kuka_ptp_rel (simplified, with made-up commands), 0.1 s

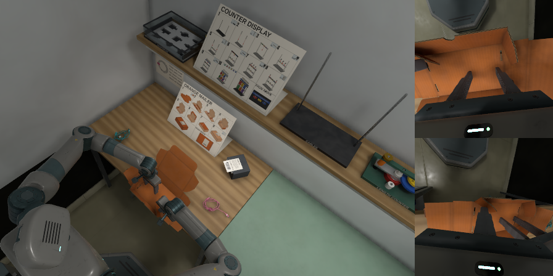R joints 64 31 -91 115 65 -62 86, 482 4 863, 2 41 -91, 3 91 41, 0. L joints 66 34 -91 105 67 -82 70, 543 146 835, 0 0 -100, 3 100 0, 70. Torso joints 790. Base. Camera 145 -397 2308, 49 30 -82, 64 -76 11

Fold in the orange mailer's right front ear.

R: PTP_REL {A1 0.43, A2 2.20, A3 0.34, A4 -0.26, A5 2.03, A6 -0.03, A7 -2.64}
L: GRIP(70.0)
